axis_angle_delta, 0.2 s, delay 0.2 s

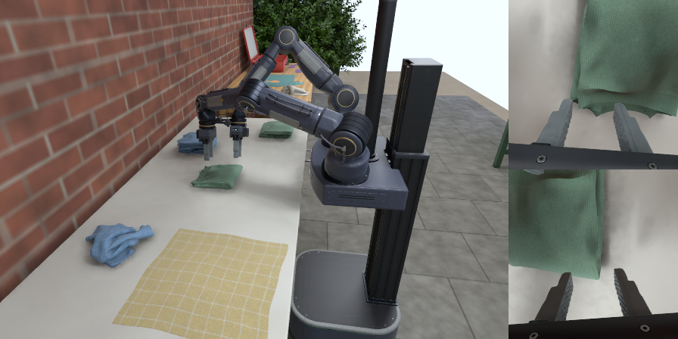R 489 -58 874, 0 33 -94, 2 -94 -33, 46. L 610 -36 870, 0 16 -99, -3 99 16, 46. Base. Camera 178 1186 1457, 17 -87 -46, -98 -18 -3

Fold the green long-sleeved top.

right position: -0.1 0.8 -0.9; rotation: 0.47 0.08 -0.88 1.6
left position: -0.2 -1.1 -1.0; rotation: 0.26 0.03 -0.97 2.1
base: 0.0 0.0 0.0
